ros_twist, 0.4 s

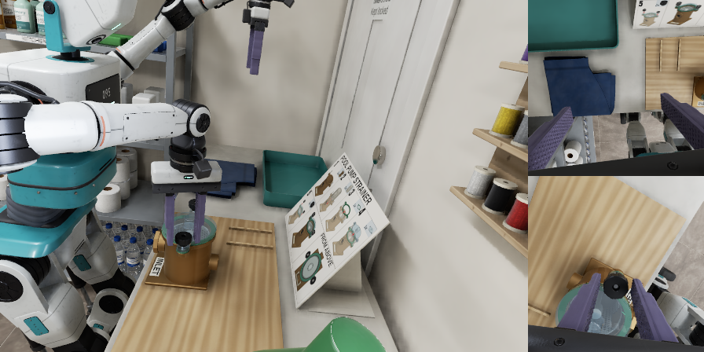R 394 -252 169, 0 0 -100, -95 -32 0, 44. L 500 240 473, 0 0 -100, 9 -100 0, 128. Base. Camera 489 -868 602, 8 91 -40, 99 -3 14

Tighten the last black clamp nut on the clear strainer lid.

right_twist: {linear: {x: 0.001, y: 0.000, z: -0.001}, angular: {x: -0.02, y: 0.00, z: 1.98}}
right_gripper: {position: 0.044}
left_twist: {linear: {x: 0.000, y: 0.000, z: 0.000}, angular: {x: 0.00, y: 0.00, z: 0.00}}
left_gripper: {position: 0.128}
cmd_vel: {linear: {x: 0.000, y: 0.000}, angular: {z: 0.000}}
